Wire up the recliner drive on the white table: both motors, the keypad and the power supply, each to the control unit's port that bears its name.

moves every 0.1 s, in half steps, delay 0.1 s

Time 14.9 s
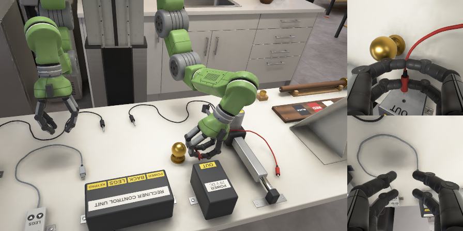C538 R425627391508595470597499523026t518479647i518521646m482521646r482479646e404616467 L524647388459591488587542527000t518507631i518495631m482489629r482511629e516609462

hold
hold
hold
hold
L505498488i500525480
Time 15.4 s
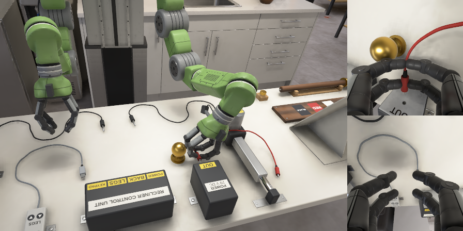C538 R425627391508595470597499523026t518479647i518521646m482521646r482479646e404616467 L524647388459591488587542527000t518507631i518494631m482489629r482511629e516609462

L509498476
L510498472
L505498478
L505496482
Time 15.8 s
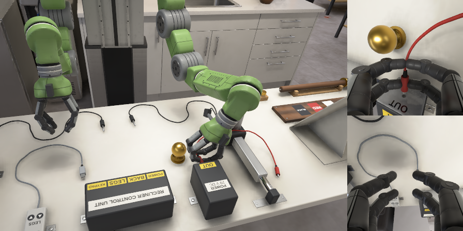C538 R425627391508595469597499523026t518479647i518521646m482521646r482479646e404616467 L526647383459590489587543527000t518507631i518494631m482489629r482511629e517607458

L505494484
L505492482498502498500
L507492478
L507492480r500477484
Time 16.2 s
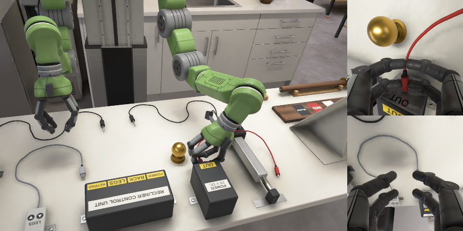C538 R424626391508595469597499523026t518479647i518521646m482521646r482479646e404616467 L526647381459591489587542526000t518507631i518494631m482489629r482511629e519605455

L505492484
hold
hold
L500496500
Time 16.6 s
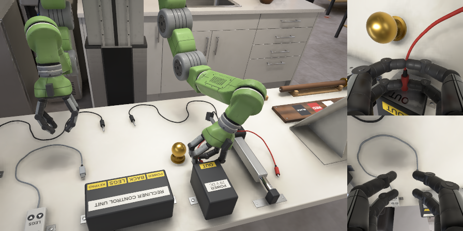C538 R425626391508595469597499523026t518479647i518521646m482521646r482479646e404616467 L527647379459591489587542526000t518507631i518494631m482489629r482511630e519605454

L498498506
L498498506500500500500
hold
hold
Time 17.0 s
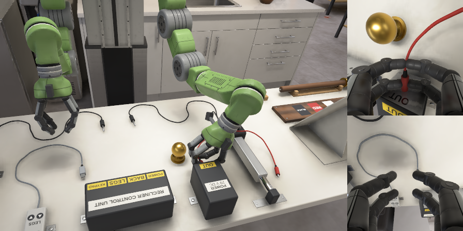C538 R425627390508595470597499523026t518479647i518521646m482521646r482479646e404616467 L527647380459591489587542526000t518507631i518494631m482489629r482511630e519605455

R498498504 L498498502m500522485
Lt500489491i500517486m500516490r500483489
Lt500500497i500502495m500504497r500495497
Lt500509500i500491499m500496501r500504501
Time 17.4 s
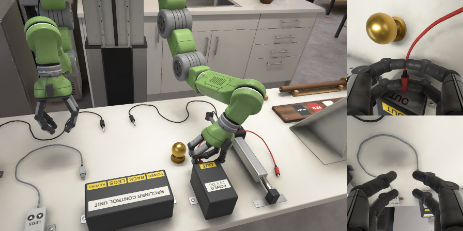C538 R425627391508595469597499523026t518479647i518521646m482521646r482479646e404616467 L527647380459591489587542526000t518507631i518494631m482489629r482511630e519605455

Lt500510500i500488500m500494501r500506501
Lt500510502i500488501r500506501
Lt500503500i500494501m500496501
Li500499500m500499500r500501500
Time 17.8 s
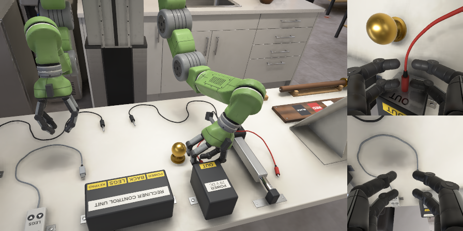C538 R424627391508595469597499523026t518479647i518521646m482521646r482479646e404616467 L527647380459591489587542526018t518518631i518483630m482484630r482517631e519605455

L502494502i500501500
L510478509r500499500
L521458517498502498500
L538444532496506492500
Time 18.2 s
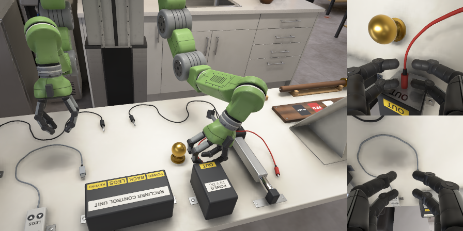C538 R424627391508595470597499523026t518479647i518521646m482521646r482479646e404616467 L528644381459591489587542526018t518517630i518483630m482483630r482517631e519605455

L556444545497510484500t500501500i500499500m500499500r500501499
L571452556495516476500
L583464559494520472500r500501500
L595476551496524472500
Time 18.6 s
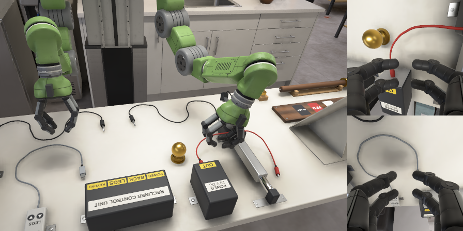C538 R425627391508595470597499523026t518479647i518521646m482521646r482479646e404616467 L541634390471595488594531517019t518518630i518483631m482482630r482518630e521601459

L604484538499526474500
L607496520501526478500
L608508504503526480500
L605526486505526482500
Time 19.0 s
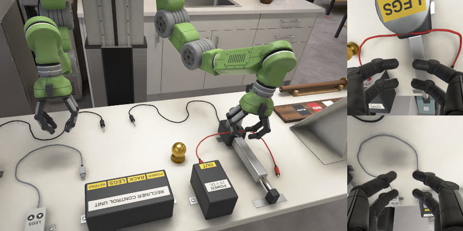C538 R424627391508595469597499523026t518479647i518521646m482521646r482479646e404616467 L563632397485598490599515499020t518518630i518482631m482482630r482518631e526596461

L598538473507526486500
L586548463507524488500
L574552460507522488500
L554544467507518490500
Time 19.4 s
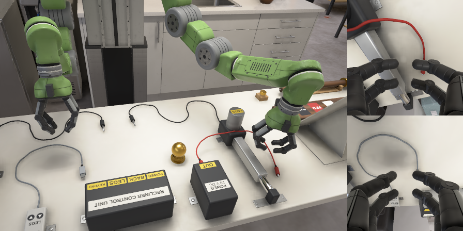C538 R425627391508595469597499523026t518479647i518521646m482521646r482479646e404616467 L584641390491600498598508481020t518518630i518482631m482482630r482518631e538590451

L535528478502512492500
L517512489
Le504470492
L498498502498500498500
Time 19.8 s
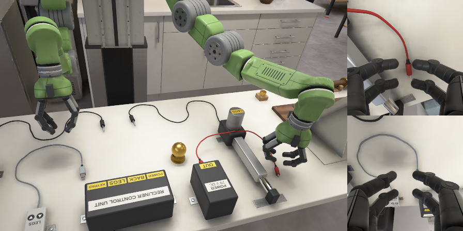C538 R425627391508595469597499523026t518479647i518521646m482521646r482479646e404616467 L591647386495600502596506474020t518518630i518482631m482482630r482518631e544582444

Le502476496
L498498500
hold
L498498502
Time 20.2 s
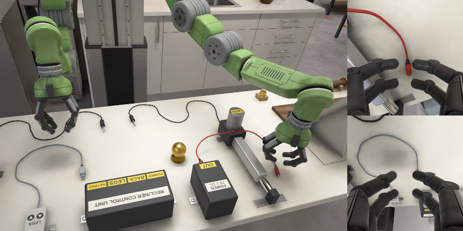C538 R425627391508595469597499523026t518479647i518521646m482521646r482479646e404616467 L591647386495600501596505474020t518518630i518482631m482482630r482518631e543582445

L498504504500494500500
L500512506500486500500
L502518506500482500500
L502522506500482500500
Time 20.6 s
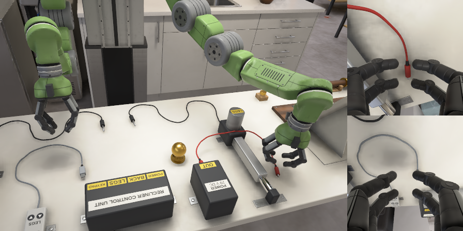C538 R425627391508595469597499523026t518479647i518521646m482521646r482479646e404616467 L591649387495600501598505480020t518518630i518482631m482482630r482518631e544582445

L500526504500488500500
L498528502500494500500
L498526502
L498522502
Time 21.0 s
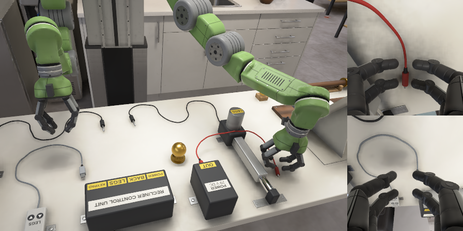C538 R425627391508595469597499523026t518479647i518521646m482521646r482479646e404616467 L591655387494600501599506488020t518518630i518482631m482482630r482518631e544582444

L498512502
hold
hold
L496498504t500497500i500503500m500503500r500497500
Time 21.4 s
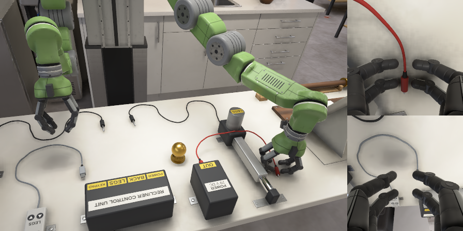C538 R425627391508595469597499523026t518479647i518521646m482521646r482479646e404616467 L592658387494600501599506488020t518518630i518482631m482482630r482518631e545582444

Lt500495500i500505500m500505500r500495500
Lr500495500
Lt500496500i500505500m500505500r500495500
Lt500497500i500505500m500505500r500495500
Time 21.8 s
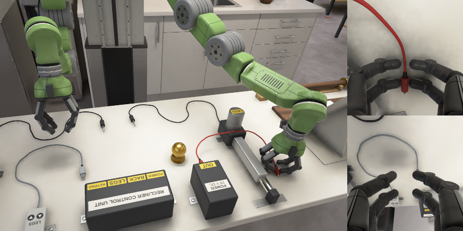C538 R425627391508595469597499523026t518479647i518521646m482521646r482479646e404616467 L591658387495600501599506488011t518513630i518487631m482486630r482514631e545582444

Lt500497500i500505500m500500501r500499500
Lt500497500i500505500m500499500r500501500
Lt500497500i500505500r500501499
L498498502t500496500i500505500m500500499
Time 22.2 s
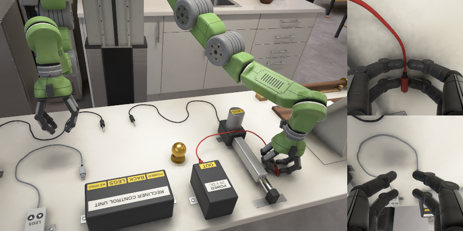C538 R425627391508595469597499523026t518479647i518521646m482521646r482479646e404616467 L591658387495600501599505488002t518510630i518492631m482486631r482513631e545582444

Lt500496500i500505500
Lt500496500i500506500
Lt500500499i500503498m500501499r500499500
Lt500493495i500512492m500511495r500489495
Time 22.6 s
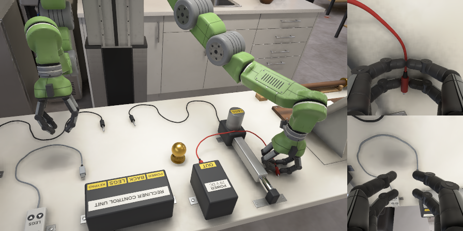C538 R425627391508595469597499523026t518479647i518521646m482521646r482479646e404616467 L592658387495600501599505488000t518508632i518494633m482486631r482514631e545582444

Lt500487490i500520484m500520488r500480488
L498494502t500482486i500525478m500524483r500476483
L498474502t500483487i500525479m500523484
L498452502
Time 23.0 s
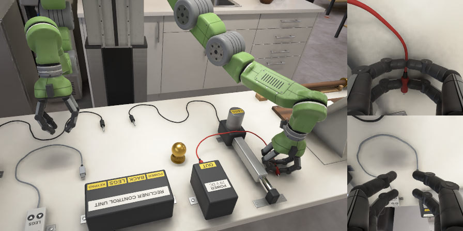C538 R425627391508595470597499523026t518479647i518521646m482521646r482479646e404616467 L592657387494600501599506488000t518508631i518494631m482489629r482511630e545582444

L496446504t500483487
L496452504
L496470502
L498488502
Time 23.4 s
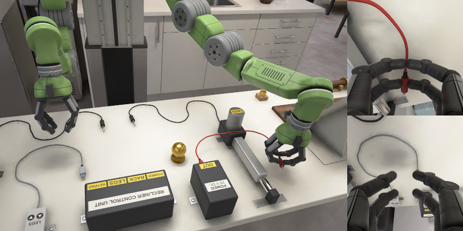C538 R425627391508595469597499523026t518479647i518521646m482521646r482479646e404616467 L592647387495600500599505488000t518508631i518494631m482489629r482511630e544583445

hold
hold
hold
L477484509494498496500
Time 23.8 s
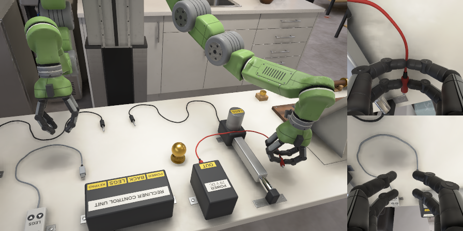C538 R425627391508595470597499523026t518479647i518521646m482521646r482479646e404616467 L592647387495600501599505488000t518508631i518494631m482489629r482511630e544582445

L455470516490494491500
L430458526485492487500
L414448531481490487500
L402446533481488487500
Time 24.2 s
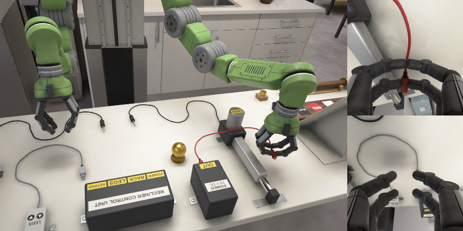C538 R425627391508595470597499523026t518479647i518521646m482521646r482479646e404616467 L582641390502600492600497492000t518508631i518494631m482489629r482511630e535594452

L398448528481488489500
L394456524482488493500
L393464518486488497500
L391474512490488501500
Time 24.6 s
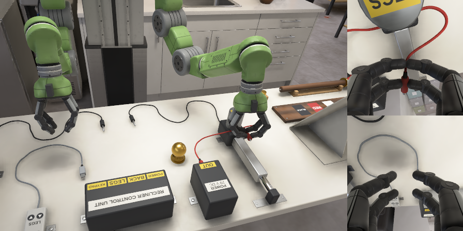C538 R424627391508595470597499523026t518479647i518521646m482521646r482479646e404616467 L561630395512597478599489502000t518508631i518495631m482489629r482511630e519605465

L390482506492490504500
L388490500494490508500
L386498494497490510500
L389510488501490512500
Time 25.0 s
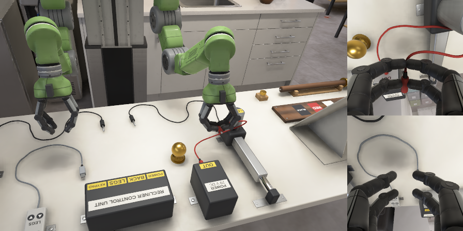C538 R424627391508595470597499523026t518479647i518521646m482521646r482479646e404616467 L538627396511596473599491510000t518508631i518494631m482489629r482511630e508609472

L391518482505488512500
L395526476511488513500
L397534470515490511500
L404542465519490511500
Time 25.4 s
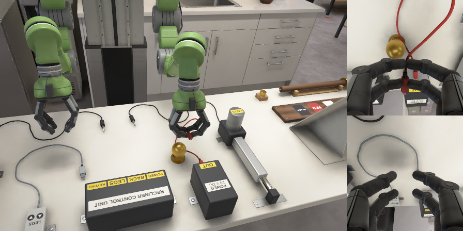C538 R424627391508595469597499523026t518479647i518521646m482521646r482479646e404616467 L515632391506598479598498518000t518508631i518495631m482489629r482511630e502610471

L410548461522488509500
L416550459524488507500
L422548462524490507500
L440536471518492507500
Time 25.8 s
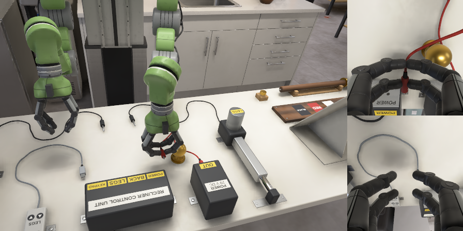C538 R424627391508595469597499523026t518479647i518521646m482521646r482479646e404616467 L496642383502600497596499527000t518508631i518495631m482489629r482511630e497607459

L461524482512496505500
L480510493
L494502500500500502500
hold
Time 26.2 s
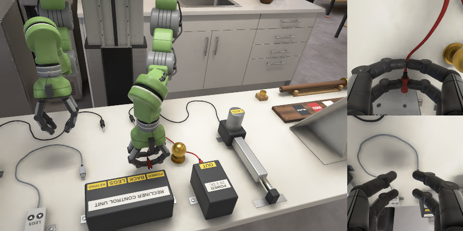C538 R424627391508595470597499523026t518479647i518521646m482521646r482479646e404616467 L488647380499600505596499529000t518508631i518495631m482489629r482511630e494605451

hold
hold
hold
L502498500
hold
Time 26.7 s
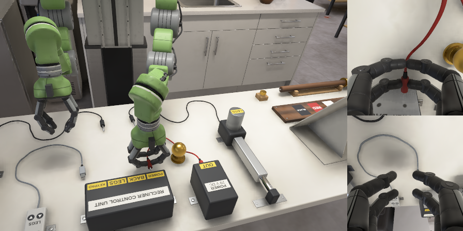C538 R424627391508595470597499523026t518479647i518521646m482521646r482479646e404616467 L488647379499600504596500529000t518508631i518495631m482489629r482511630e494605451

L502498502
hold
hold
hold
L507498488498500500500
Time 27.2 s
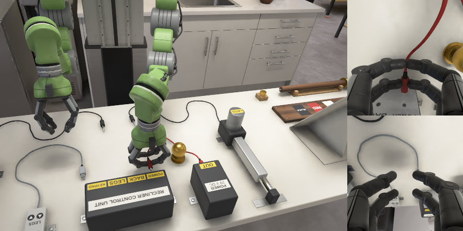C538 R424627391508595469597499523026t518479647i518521646m482521646r482479646e404616467 L489647379499600504596500529000t518507631i518494631m482489629r482511630e494605451

L511498475496498498500
L510498472
L507498478498500500500
L507496480
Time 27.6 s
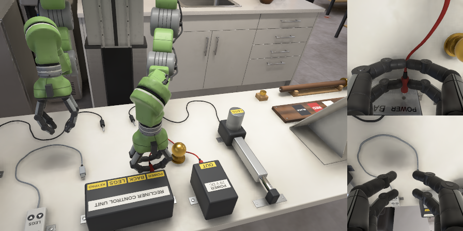C538 R424627391508595470597499523026t518479647i518521646m482521646r482479646e404616467 L490647374500600503595499530000t518507631i518494631m482489629r482511630e494603448

L507494482
L507492482
L509492478
L507492480
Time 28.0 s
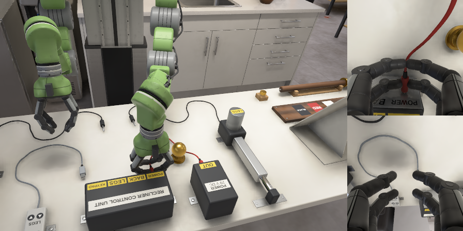C538 R424626391508595469597499523026t518479647i518521646m482521646r482479646e404616467 L491647372499600503595500530000t518507631i518494631m482489629r482511630e495601445

hold
hold
hold
hold
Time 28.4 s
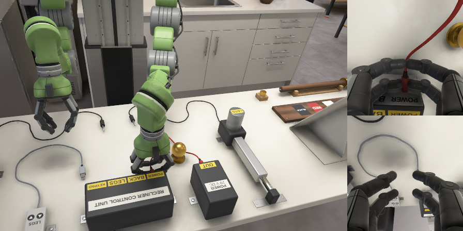C538 R424627391508595469597499523026t518479647i518521646m482521646r482479646e404616467 L491647370499600503595500530000t518507631i518494631m482489630r482511630e495600443

L502496500
L500498506
L500500506
L500498506r500477484
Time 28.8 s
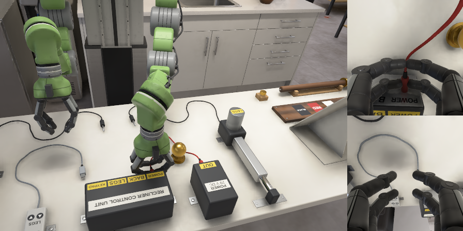C538 R424627390508595470597499523026t518479647i518521646m482521646r482479646e404616467 L491647371499600503595500530000t518507631i518494631m482489630r482511630e495601444

hold
hold
L500498504i500525480
L500498502t500489491i500518486m500517489r500483489
Lt500500497i500502495m500505497r500495497
